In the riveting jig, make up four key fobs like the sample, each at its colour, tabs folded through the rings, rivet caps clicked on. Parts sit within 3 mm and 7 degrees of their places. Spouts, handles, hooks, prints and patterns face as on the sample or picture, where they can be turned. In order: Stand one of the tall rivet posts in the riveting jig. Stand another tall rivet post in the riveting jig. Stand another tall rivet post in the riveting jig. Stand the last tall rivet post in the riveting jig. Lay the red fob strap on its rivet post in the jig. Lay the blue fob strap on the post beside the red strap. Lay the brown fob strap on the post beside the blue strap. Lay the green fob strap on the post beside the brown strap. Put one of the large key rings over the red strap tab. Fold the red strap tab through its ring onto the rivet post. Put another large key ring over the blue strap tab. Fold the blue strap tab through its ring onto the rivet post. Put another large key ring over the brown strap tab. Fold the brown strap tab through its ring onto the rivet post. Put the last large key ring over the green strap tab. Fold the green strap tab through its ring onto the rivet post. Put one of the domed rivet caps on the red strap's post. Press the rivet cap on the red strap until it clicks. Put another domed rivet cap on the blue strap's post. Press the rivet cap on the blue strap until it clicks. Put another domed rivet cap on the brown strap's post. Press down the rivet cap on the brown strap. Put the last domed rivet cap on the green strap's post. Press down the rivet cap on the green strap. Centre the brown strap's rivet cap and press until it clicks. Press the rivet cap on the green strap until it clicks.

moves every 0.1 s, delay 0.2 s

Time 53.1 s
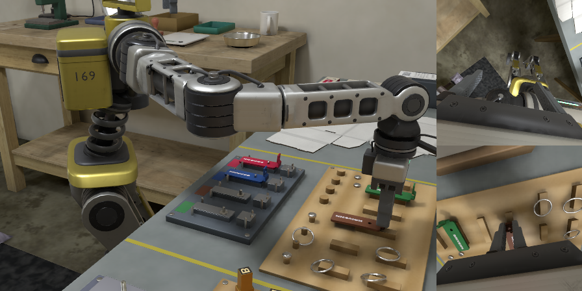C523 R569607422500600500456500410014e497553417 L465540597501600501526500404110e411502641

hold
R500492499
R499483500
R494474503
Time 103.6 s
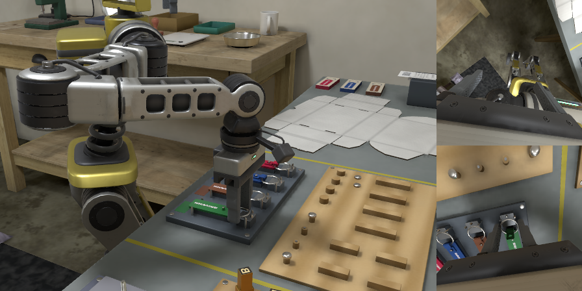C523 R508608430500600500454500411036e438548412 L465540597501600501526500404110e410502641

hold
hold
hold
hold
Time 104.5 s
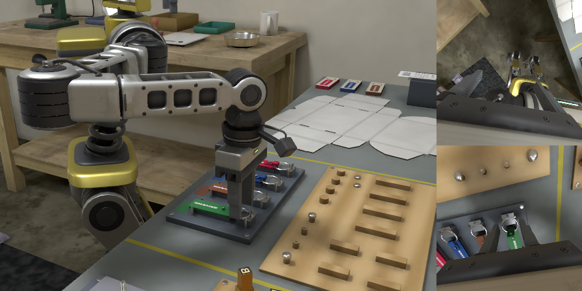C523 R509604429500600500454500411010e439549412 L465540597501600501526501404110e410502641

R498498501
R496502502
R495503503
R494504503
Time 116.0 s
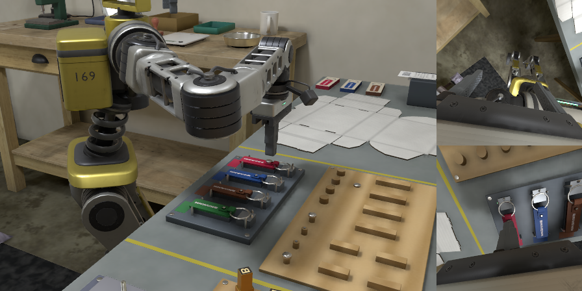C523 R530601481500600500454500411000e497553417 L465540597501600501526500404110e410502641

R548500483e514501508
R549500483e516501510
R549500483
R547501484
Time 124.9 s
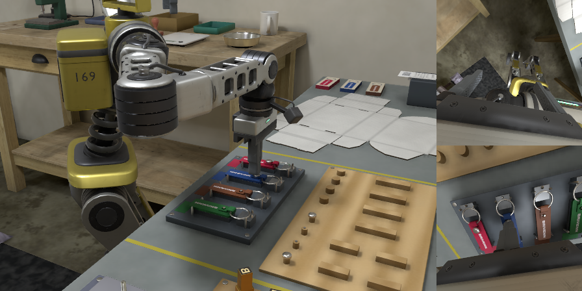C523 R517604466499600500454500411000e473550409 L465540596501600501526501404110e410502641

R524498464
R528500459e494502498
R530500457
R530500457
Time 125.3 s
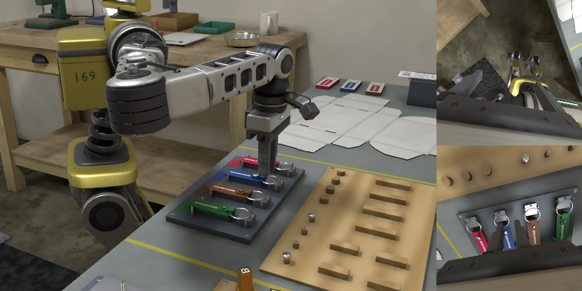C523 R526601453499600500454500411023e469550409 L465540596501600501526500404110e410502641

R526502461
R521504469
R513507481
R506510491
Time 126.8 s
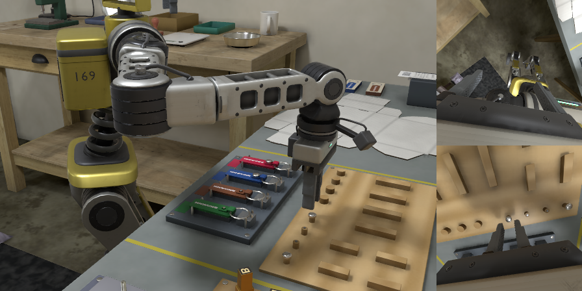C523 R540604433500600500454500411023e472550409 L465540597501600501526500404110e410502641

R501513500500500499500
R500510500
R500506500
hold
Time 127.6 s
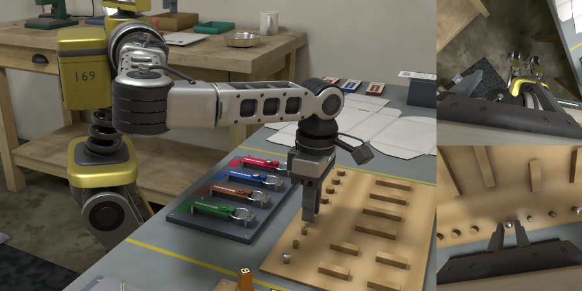C523 R540611433500600500454500411019e472550409 L465540597501600501526500404110e410502641

hold
R500500500500500500495
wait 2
R500493500
R499486501
R494478504
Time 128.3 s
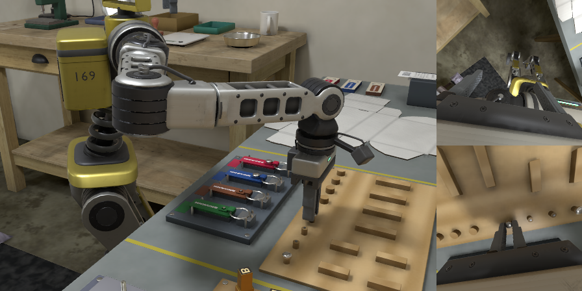C523 R540610432500600500454500411014e472550409 L465540596501600501526500404110e410502641

R486475507
R474482514e481501498
R463492520e475501499
R457498524e469501499
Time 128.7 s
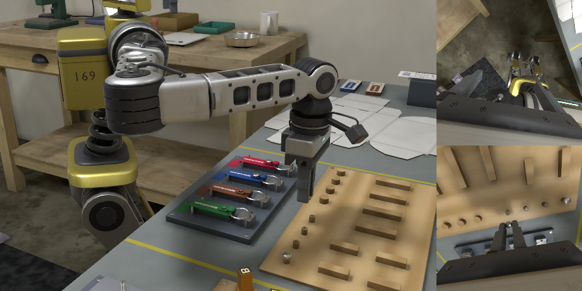C523 R534601436501600500454500411014e467549408 L465540597501600501526500404110e410502641

R455499525
R457500524
R463501521
R476504514
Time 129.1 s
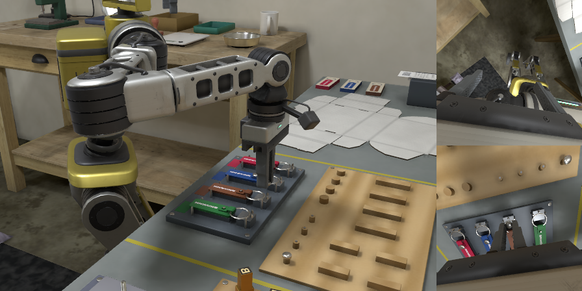C523 R516600446501600499454500411014e454549409 L465540597501600501526501404110e410502641

R487506507
R495504503
hold
R500500500
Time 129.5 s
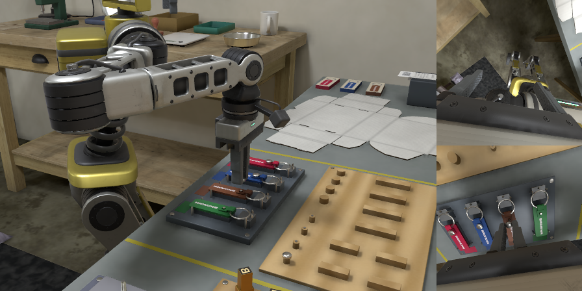C523 R508602450500600500454500411014e449549409 L465540596500600501526501404110e410502641

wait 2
R500503500
R500505500
R500508500
R499509500
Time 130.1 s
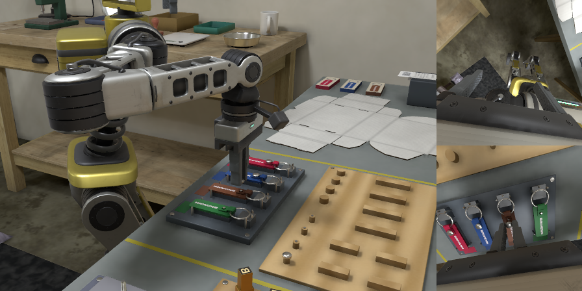C523 R508603450500600500454500411014e449548409 L465540597501600501526500404110e410502641

R499508500
R500506500
R500504500
R500502500501500500510
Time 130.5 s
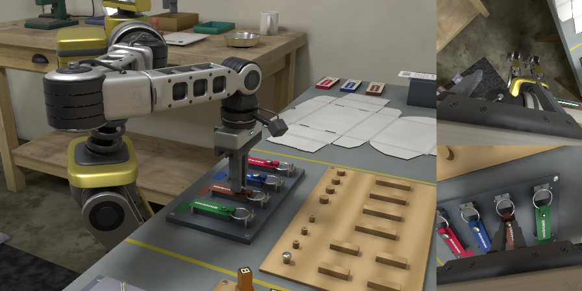C523 R508606450500600500454500411014e448548410 L465540597501600501526500404110e410502641

R500501500501500500506
hold
hold
hold
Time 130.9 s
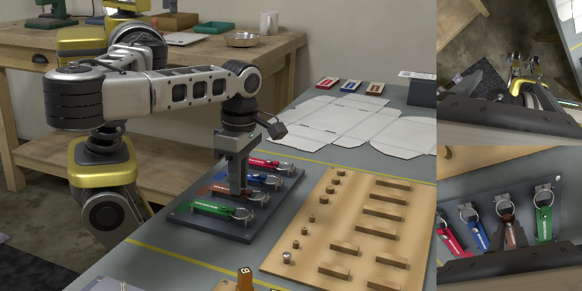C523 R508607450500600501454501411020e448548410 L465540597501600501526500404110e410502641

hold
R500496500
R500493500
hold
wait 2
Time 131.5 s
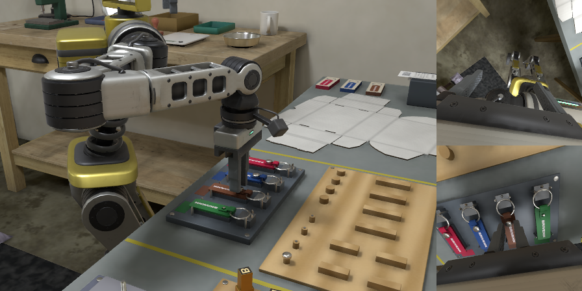C523 R508605450500600501454501411020e448548410 L465540597501600501526500404110e410502641

R500500500499500500480
hold
R500500500500500500500
hold
hold
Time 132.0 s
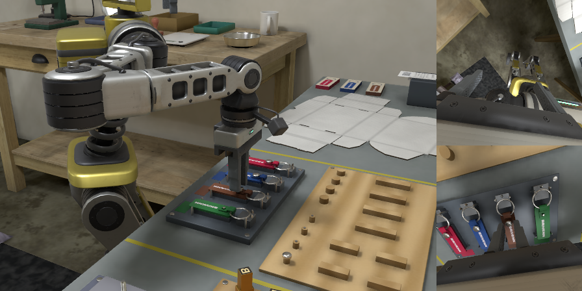C523 R508605450500600500454500411020e448548410 L465540597501600501526500404110e410502641

hold
hold
hold
R500502500
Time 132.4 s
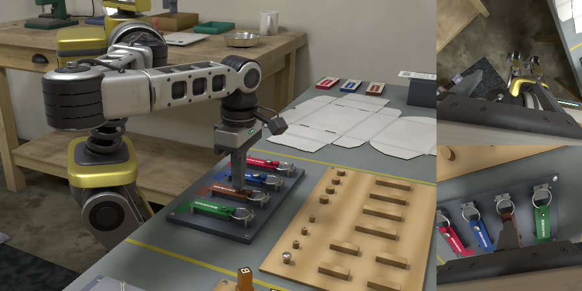C523 R508605450500600500454500411000e448548410 L465540597501600501526500404110e410502641

R500503500
R500506500
R500509500
R499512500
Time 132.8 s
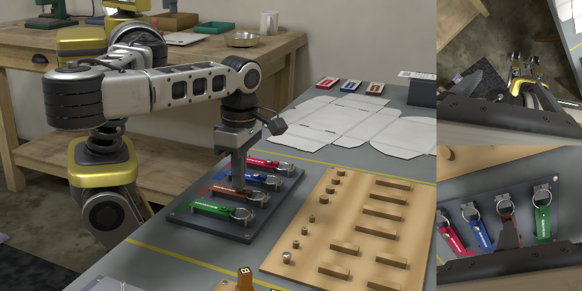C523 R508605450501600500454500411000e448548410 L465540597501600501526500404110e410502641

R499515500
R499518500
R499519500e502503499
hold
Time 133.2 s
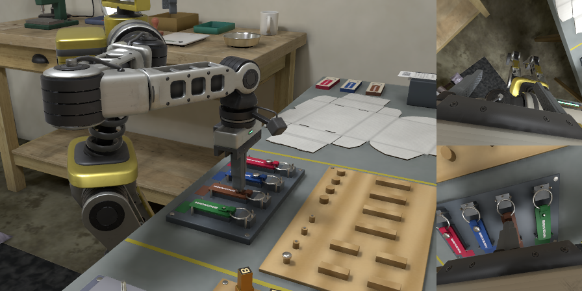C523 R508605450502600499454500411000e448547410 L464540597501600500526500404110e410502641

R499519500
hold
hold
hold
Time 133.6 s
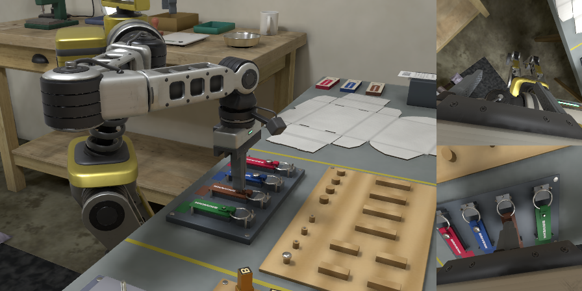C523 R509605450503600499454500411000e448548410 L464541597501600500526500404110e410502641

R498513500
R498505500
R499496498
R501487494
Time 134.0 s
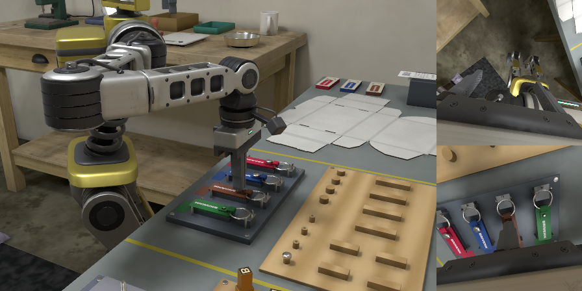C523 R508605450502600499454500411000e448549410 L465541597501600500526500404110e410502641

R505486484
R509492473500500501523
R513499461e495500501
R516500454500500500500e497502501
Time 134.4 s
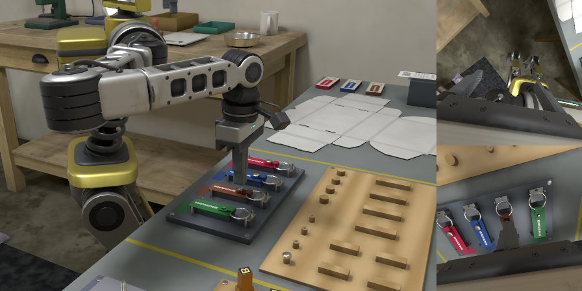C523 R509601447500600500454500411000e447548410 L465540597501600501526500404110e410502641

R516500451e499503500
R516500451
R517501450
R517501451
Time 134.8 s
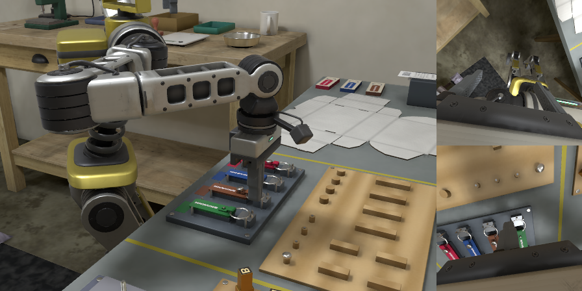C523 R516601426500600501454500411004e446549410 L465540597501600501526500403110e410502641

R515501458
R512503467e511503498
R508507479
R504510490
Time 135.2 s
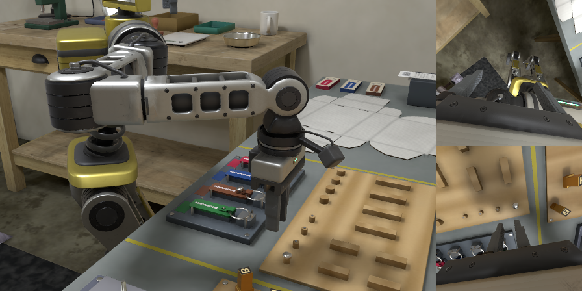C523 R523601407500600501454500411023e451549409 L465540596501600501526500404110e410502641

R501508497
hold
hold
hold
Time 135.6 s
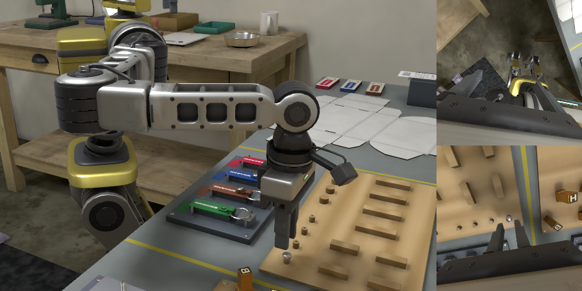C523 R524604403500600500454500411023e452549409 L465540597501600501526500404110e410502641

hold
R500505500
R500511500
R500514500
R501513500
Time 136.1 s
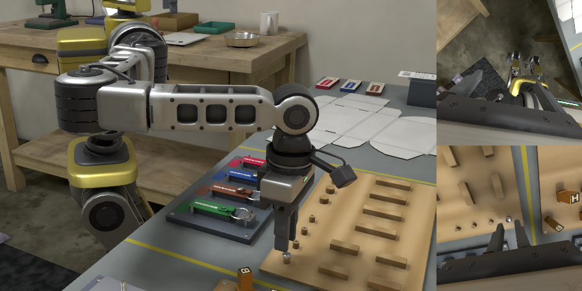C523 R524606403500600500454500411023e452549409 L465540597501600501526500404110e410502641

R501510500
R500506500
hold
hold
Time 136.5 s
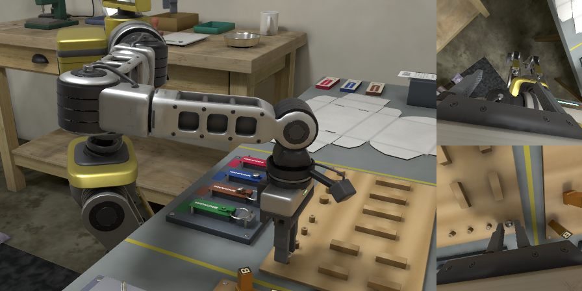C523 R524611403500600500454500411023e453549409 L465540597501600501526500404110e410502641

R500500500500500500486
hold
hold
hold
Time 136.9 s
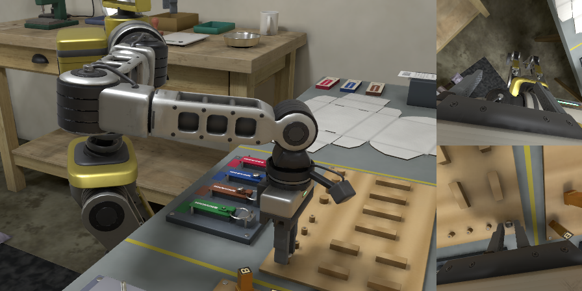C523 R524611403500600500454500411014e453549409 L465540597501600501526500404110e410502641

hold
R500500500500500500495
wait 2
R500492500
R499484501
R495478507
R489476514e487500502
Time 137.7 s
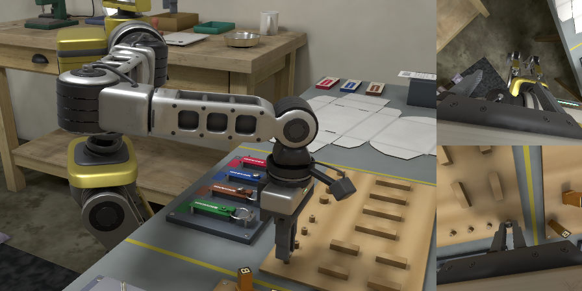C523 R524607403500600500454500411014e452549409 L465540596501600501526500404110e410502641

R479483526e478501504
R471492536e471501506
R467498542e469501507
R466500544e470500509 Le500497501
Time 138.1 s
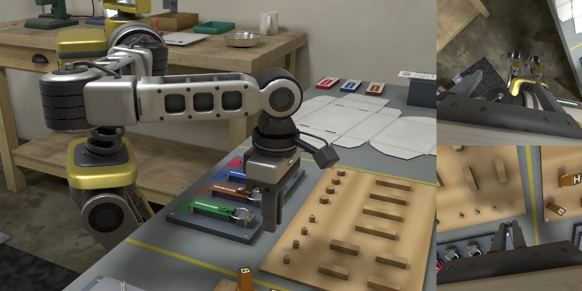C523 R516600413500600499454500411014e444549411 L465540596501600501526500404110e410503641

R468501542e473498510
R472502536e479501509
R481503525e486502506
R490506514
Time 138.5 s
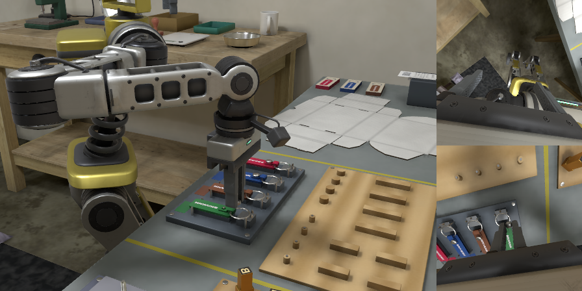C523 R503600430500600499454499411014e432549414 L465540597501600501526500404110e410503641

R496505506
hold
hold
hold
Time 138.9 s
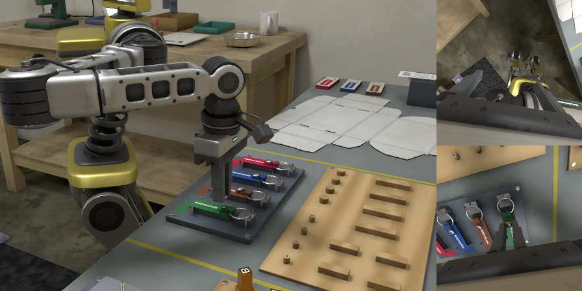C523 R500602434500600500454500411014e430549415 L465540597501600501526501404110e410502641

hold
R500502500
R500505500
R500508500
R500509500
R500508500
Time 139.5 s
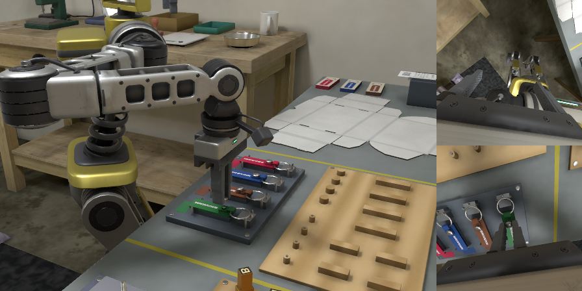C523 R500604434500600500454500411014e430549415 L465540597501600501526500404110e410502641

R500506500
R500504500
R500502500500500500510
R500501500500500500506
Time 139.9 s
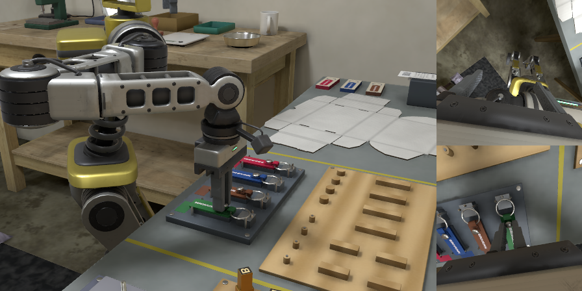C523 R500607434500600500454500411014e430549415 L465540597501600501526500404110e410502641

hold
hold
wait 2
R500496500
R500493500
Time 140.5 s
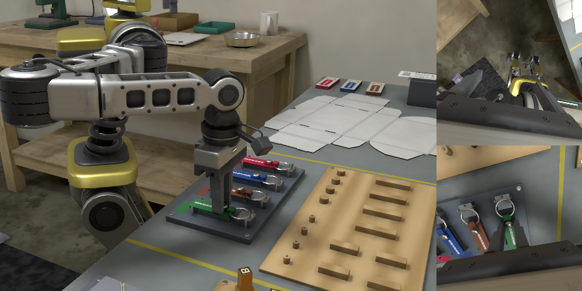C523 R500607434500600500454500411020e430548415 L465540597501600501526500404110e410502641

R500495500
hold
hold
R500500500500500500480
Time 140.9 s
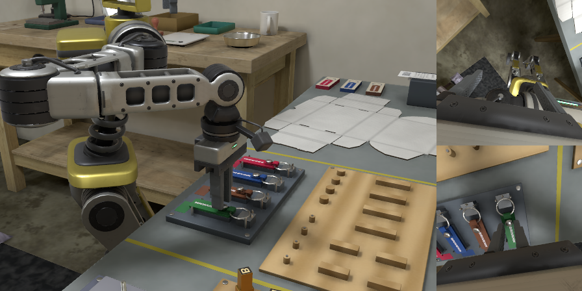C523 R500605434500600500454500411020e430548415 L465540597501600501526500404110e410502641

hold
hold
hold
R500501500
R500503500
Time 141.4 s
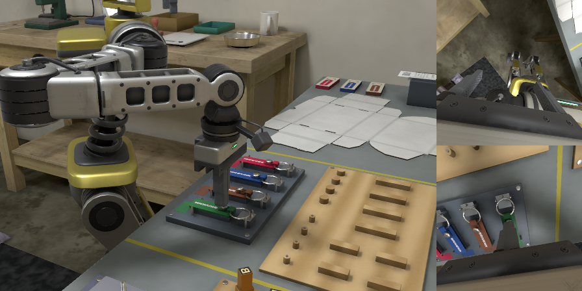C523 R500605434500600500454500411000e430548415 L465540597501600501526500404110e410502641

R500505500
R500507500
R500511500
R500514500
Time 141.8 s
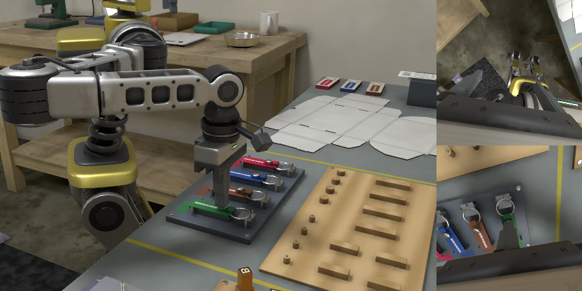C523 R500605434501600500454500411000e430548415 L465540597501600501526500404110e410502641

R499516500
R500517500
R500518500
hold
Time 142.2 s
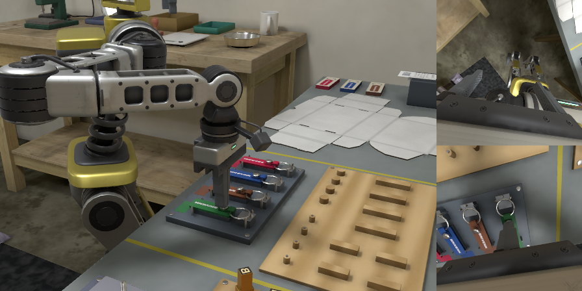C523 R500606434502600499454500411000e430548415 L464541597501600500526500404110e410502641

hold
R499511500e502504500
R500503500e501504499 Le500500500
R501487501e501502498
R504471504e507497497 Le500496501
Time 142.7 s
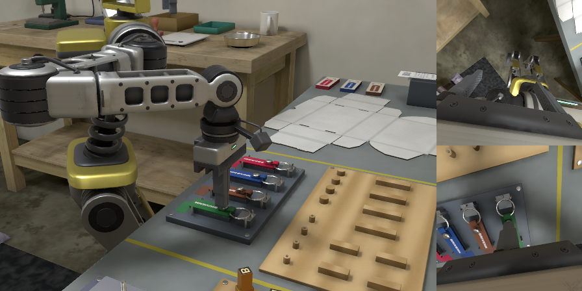C523 R500605434501600499454500411000e430549415 L465540597501600500526500404110e410503641

R511462513e522496492
R519464521500500500540e535499487
R524466525500500500540e544491487
R524470524500500500540e544485490
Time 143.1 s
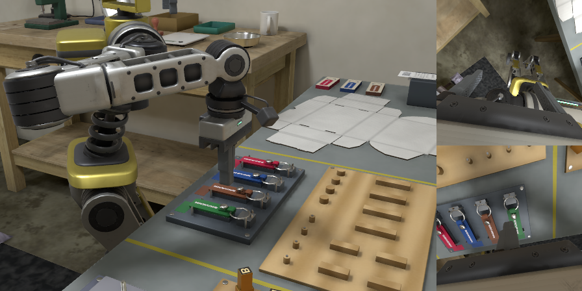C523 R504592439500600500454500411000e438549412 L465540597501600501526500404110e410502641

R517479520500500501540e534487494
R511487513501500500540e520491498
R505494505501500500540e508494500
R502498501500500500530
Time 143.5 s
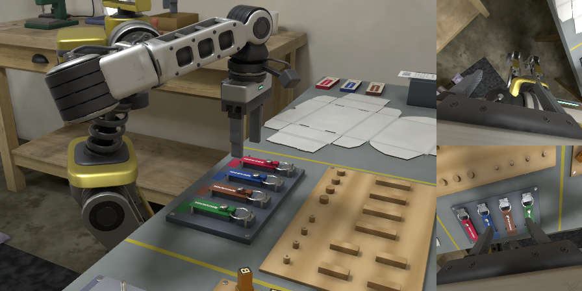C523 R512582447500600500454500411080e453543409 L465540597501600501526500404110e410502641

hold
hold
hold
R499505501500500500460
R498512502500500500460
